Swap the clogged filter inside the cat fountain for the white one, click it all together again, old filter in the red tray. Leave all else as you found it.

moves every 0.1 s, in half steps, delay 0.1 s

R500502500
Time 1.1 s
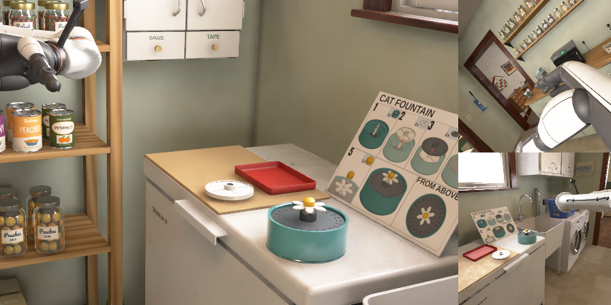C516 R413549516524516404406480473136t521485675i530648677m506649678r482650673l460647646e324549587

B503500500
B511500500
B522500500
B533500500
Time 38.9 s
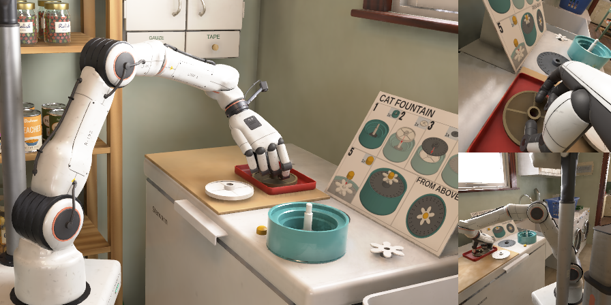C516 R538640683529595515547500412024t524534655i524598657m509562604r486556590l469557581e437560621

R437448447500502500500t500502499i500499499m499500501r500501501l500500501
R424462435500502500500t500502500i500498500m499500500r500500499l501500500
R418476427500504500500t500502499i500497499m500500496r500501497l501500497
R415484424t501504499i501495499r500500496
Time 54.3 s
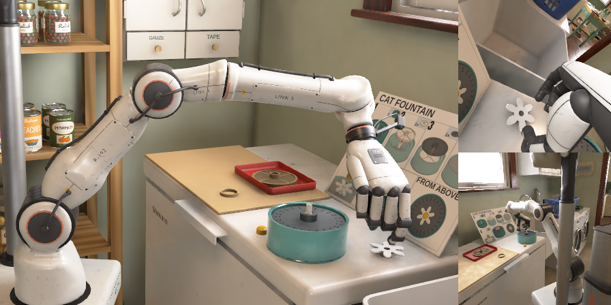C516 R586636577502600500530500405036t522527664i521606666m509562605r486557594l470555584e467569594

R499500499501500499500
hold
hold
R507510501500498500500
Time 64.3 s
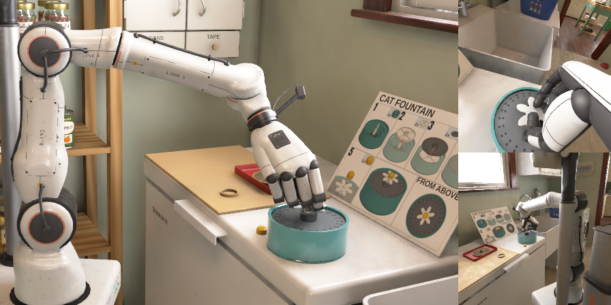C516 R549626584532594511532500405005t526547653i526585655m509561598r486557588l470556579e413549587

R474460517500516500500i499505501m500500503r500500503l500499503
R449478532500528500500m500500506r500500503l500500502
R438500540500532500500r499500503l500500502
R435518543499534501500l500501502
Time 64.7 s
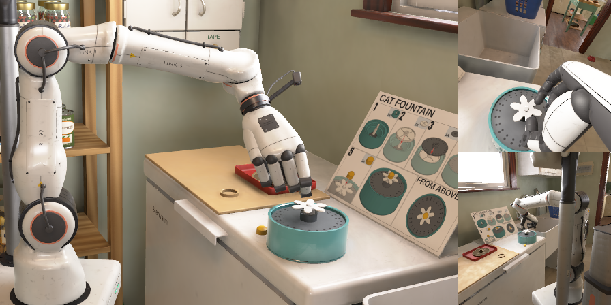C516 R541619589534594506518500402015t524540655i524593657m509561604r486557592l470555583e411549587

R436528542500534503500t500501500
R438536540500534503500
R439544539500534503500
R445550536501534501500
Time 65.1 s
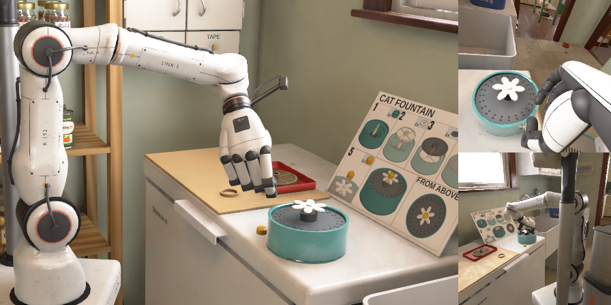C516 R528624597535594497493499400015t524541655i524593657m509561605r486557593l470555584e412549587

R456558530501534501500
R466566525502532504500
R482562516502528504500
R497548506501520501500
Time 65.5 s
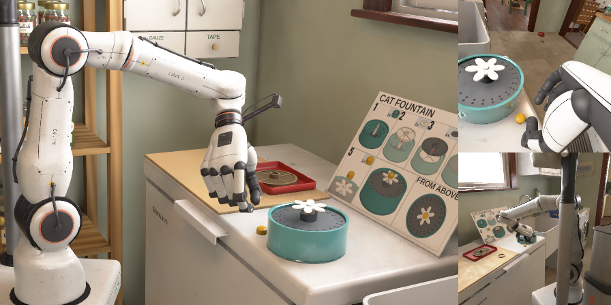C516 R519636603533594489469499405015t524541655i524593657m509561605r486557593l470555585e418549591

R501528499501512501500
hold
R499502499
hold
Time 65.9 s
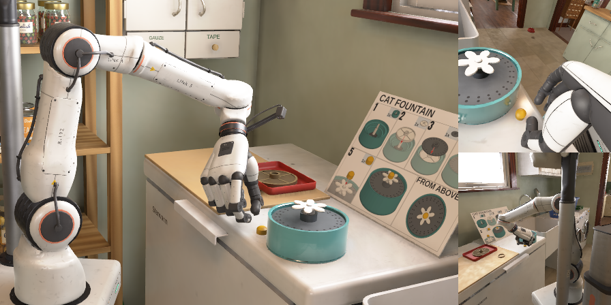C516 R519641603532594487462500407015t524541655i524593657m509561605r486557593l470555585e423550594

R503504500
R513508495
R525514491
R528522488
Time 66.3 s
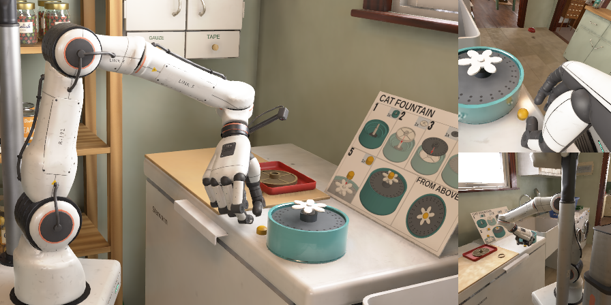C516 R521642602532594487462500407015t524541655i524593657m509561605r486557593l470555585e424550594

R524528489
R513528495
R504524498t500502500i500497500
R499518499t500504500i501495500
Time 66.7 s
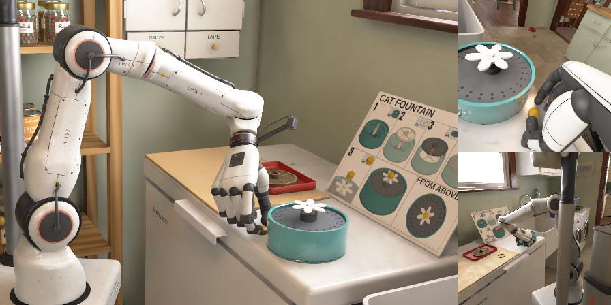C516 R526647601532594487462500407015t524541655i524593657m509561605r486557593l470555585e429551596

R499510499t500504500i501495500
Rt500503500i501495500
R500506500t500502500i500495500
Rt500498500i500499500
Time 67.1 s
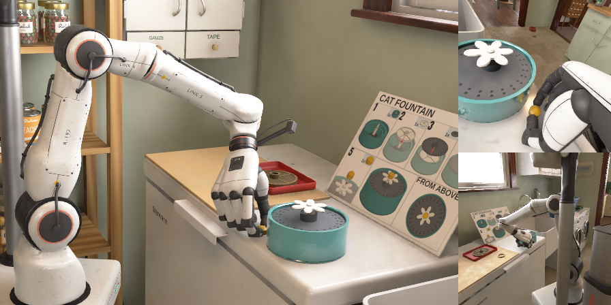C516 R526648601532594487462500407008t525545655i525587657m509561605r486557593l470555585e429551596

Rt500500499i500498499m500501499r500501499l501500499
Rt500503498i500496498m500500496r500500496l501500496
R499504499t500504498m500499495
R499500499i501496498m500500495r500500496l501501496
R499484499t500506499i501495498m500500495r500500496l501501496
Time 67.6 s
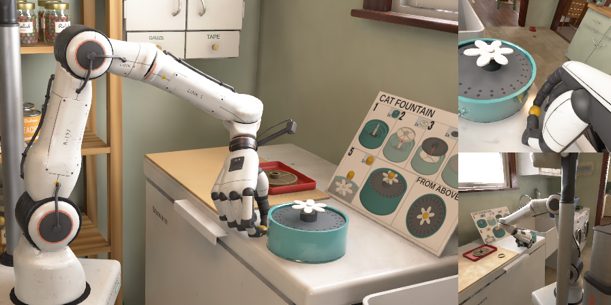C516 R525649601532594487462500407007t525545654i525586656m509561601r486557590l470556581e429551596

R500462500t500504499i500496499m500500495r500501496
R500436500t500502500i500498500m500500496r500501496l500501497
R501418499500498500500m500501496r500501497l500501497
R511406491500488500500t501503500i501496499r500501497
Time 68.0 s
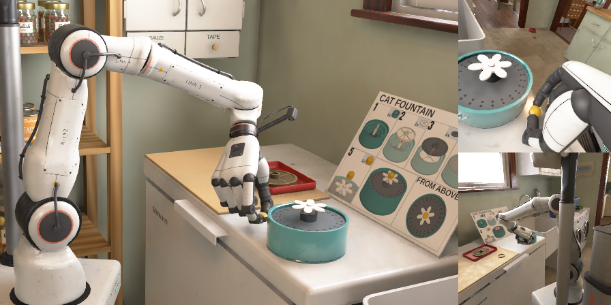C516 R525638601532594487463500407007t524545654i525586657m509561595r486557585l470557577e427551595

R525408479499478501500t501504499i501496498m500501497r500502498l500501498
R548422463499472501500i501495498m500501497r499502498l500501498
R566444450500470500500t501505498m500501497r499502498l500501498
R579476442499470499500t501506498i501495498r499501497l500501498
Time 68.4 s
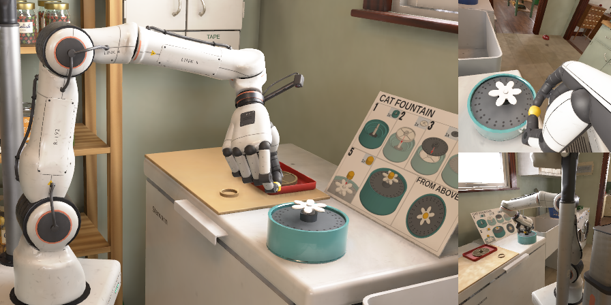C516 R533620596532594493479500402008t525545655i525585656m509563591r486559582l469558574e421550591

R580500441500472497500r500502498
R562522454500476497500t500507498i501494498m500501499
R534530472498484496500r500501499
R514522488498492496500
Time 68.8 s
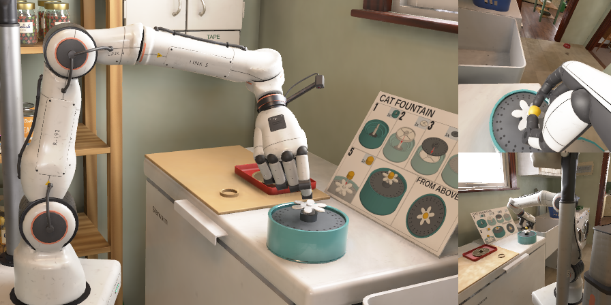C516 R547621585533594500498501400008t525545655i526585657m509564589r486561580l469559572e424550590

R503510497
hold
Rt501504498i500495498
Rt501502499i500497499m500499502r500500501l501500501
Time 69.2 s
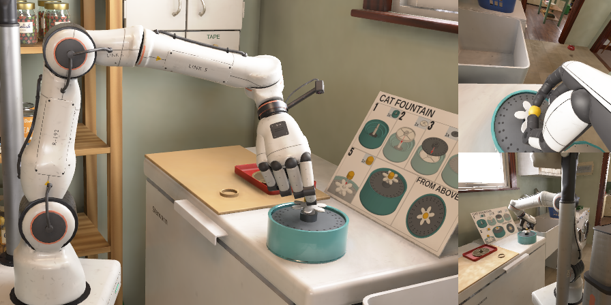C516 R548622584534594500499500400008t524545655i526585657m509564589r486561580l469559572e424550590

R500502497m500499503r500499502l501499502
R500504497m500499504r500499503l501499503
R500508497m500499503r500499503l501499503
R499512499
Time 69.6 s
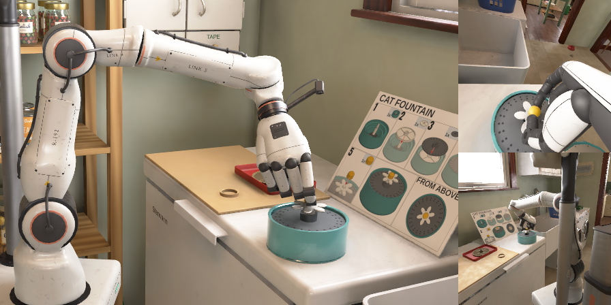C516 R549623584534594500499500400008t525545655i525585657m509563593r486560582l469558575e423550590

R499512499
R500512500
R499502499t500505498m500500501
R499498499i500497499m499500500r500500499
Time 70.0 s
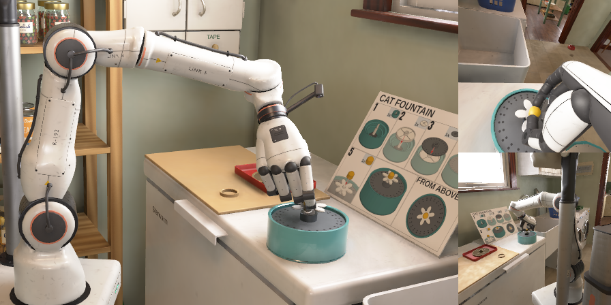C516 R549625584534594500499500400008t525544655i525585657m509563594r486560584l469558576e424550590

Rm500500499l500500499
Rr500500498
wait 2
R500504500t501504499m500501499
R500506500t500502499i500499499m500500499
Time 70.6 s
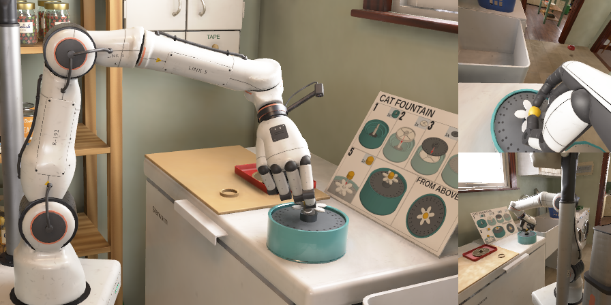C516 R548624584534594500499500400008t524544655i525585657m509562593r486559582l469558575e424550590

Rt500499500i500501500m500500501
Rm500499501
Rt500498500i500502500
R499500499t500498500i500503500
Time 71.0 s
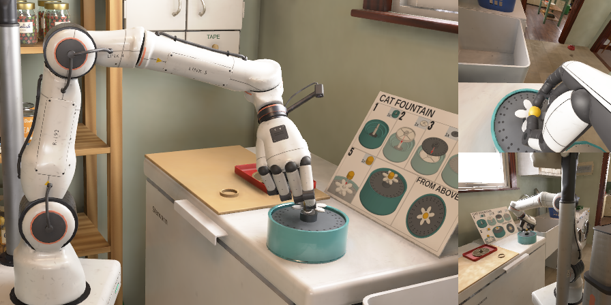C516 R549624584534594500499500400010t524543655i525586657m509563593r486559582l469558575e424550590

R500482500t500497500
R500464500t500505500i500497500m499500512r500498512l501497510
R500472500t500507500i500495500
R500494500t500507500i500495500
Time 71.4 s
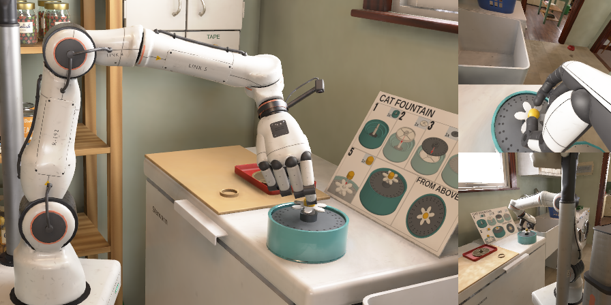C516 R549621584534594500499500400012t524542655i525588657m509562596r486559585l469557577e423550590

Rt500504500i501495500
R500504500t500502500i501494500m500500501
R500504500t500502500i501494500
Rt500503500i500494500
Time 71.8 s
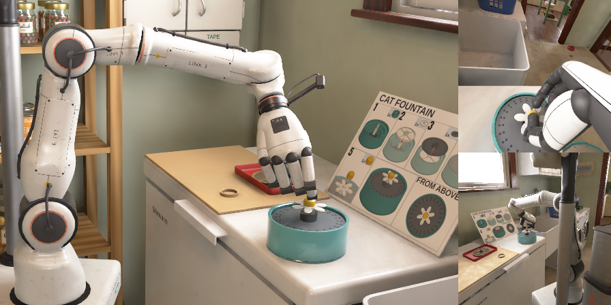C516 R549620584534594500499500400001t524549655i526582657m509562605r486557594l470555585e423550590

R499504499t500504500i500494499
Rt500504500
Rt500504500
R500504500t500504500i500498500
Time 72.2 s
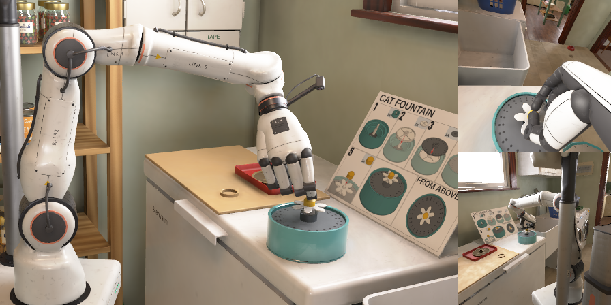C516 R549620584534594500499500400000t524553655i526576657m509561605r486557594l470555585e423550590

Rt500504500i501499500
R499504499t500505500
R499510499t500502499i501497499r500500499l501501499
R499518499i501496498m500500497r500500496l501501497
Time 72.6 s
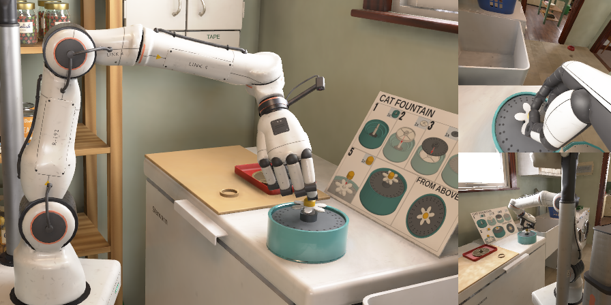C516 R549621584534594500499500400000t524557655i527575657m509561605r486557594l470555585e423550590

R500526500t500502499i501495498m500500496l501501496
R500532500t500504498i501494497m500500495r500500496
R497538500t500505499i500494498m500500495r500500496l501501496
R499542499m500500496r500500496
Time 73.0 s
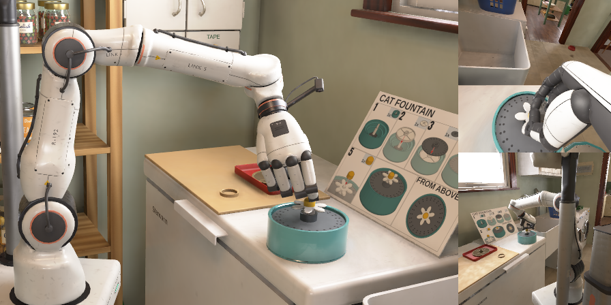C516 R549622584535594500500500400000t525557653i528574655m509562601r486557590l470556581e423550590

R499542499m500500496r500500496l501501497
Rm500500496r500501496l500501497
Rm500500496r500501496l500501497
Rm500500496r499501496l500501497
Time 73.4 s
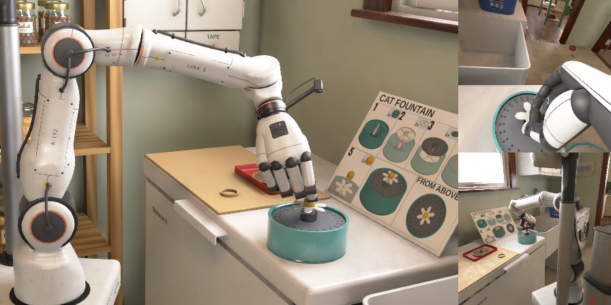C516 R549622584536593500500500400000t525557651i527573654m509562596r486558585l470557577e423550590

R497538500i500496500
R499522499t499497505i499504504m500500501r500500501l501499501
R499500499t497483510i496520510m500500503r500499503l500500504
R496472499500500500500t496472512i494533512m500500510r500499509l501496507
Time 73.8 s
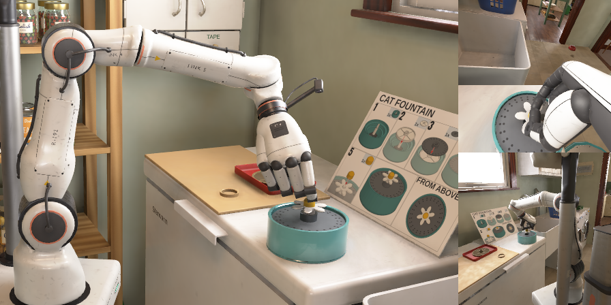C516 R549622584535594500500500400000t525557652i527573655m509562592r486558582l470558574e423550590

R492446500498500496500t498468511i495533510m500501507l501498508
R476428502500500492500t497479506i497518504m500501509r500500506l500499506
R458424502500500489500t498492503i499505501m500500505r500500503l500500503
R443432499500500489500t498500501i500499500r500500503
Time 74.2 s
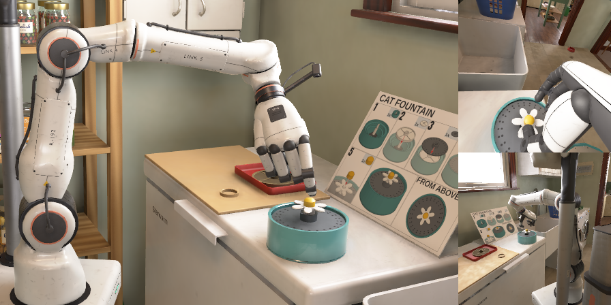C516 R547611584537593500499500400038t522526665i521608667m509562602r486557591l470555583e419549589

R435440499500500489500
R428446501500500489500t501501499
R425454501501500490500
R435468502501500493500
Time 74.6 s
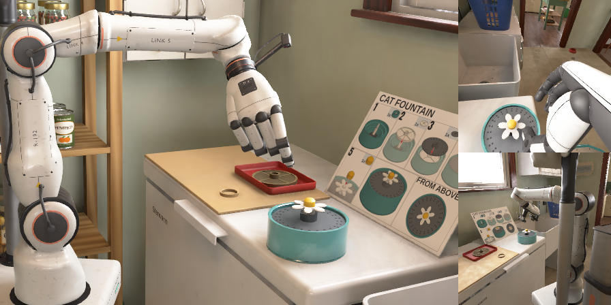C516 R533597585546589499500499400037t520526666i521607667m509562605r486557594l470555584e403549583

R449480502500500494500
R472492501
hold
R501504499
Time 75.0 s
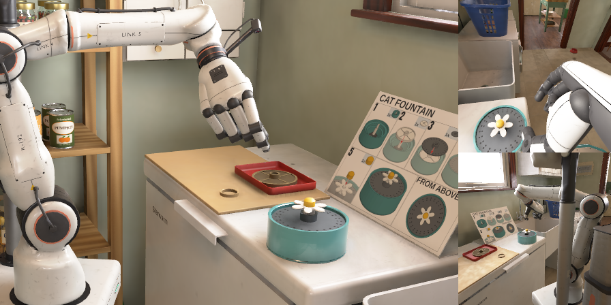C516 R523591585551586500500500400037t521526665i521607667m509562605r486557594l470555584e392552578

hold
hold
hold
hold
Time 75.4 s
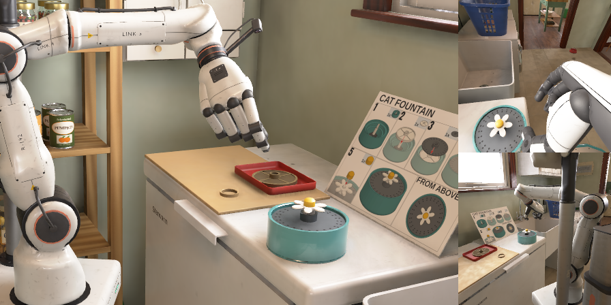C516 R523591585550587500500500400037t521526665i521607667m509562605r486557594l470555584e392551578

hold
hold
hold
hold
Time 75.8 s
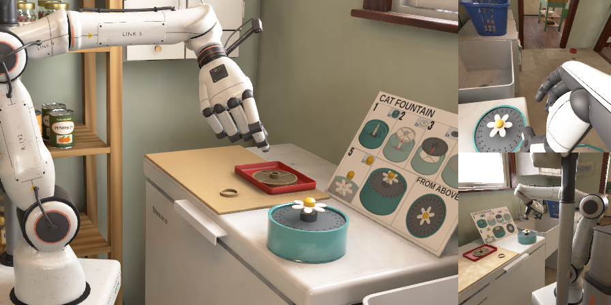C516 R523591585550587500500500400037t521526665i521607667m509562605r486557594l470555584e392551578

hold
hold
hold
hold
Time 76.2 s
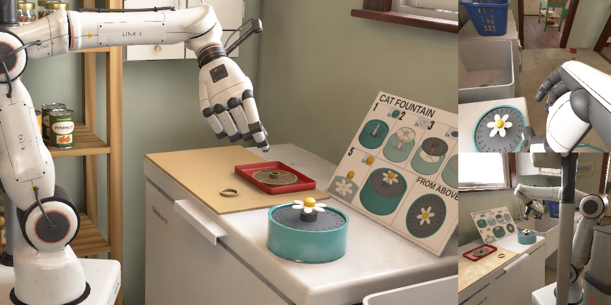C516 R523591585550587500500500400037t521526665i521607667m509562605r486557594l470555584e392551578

done
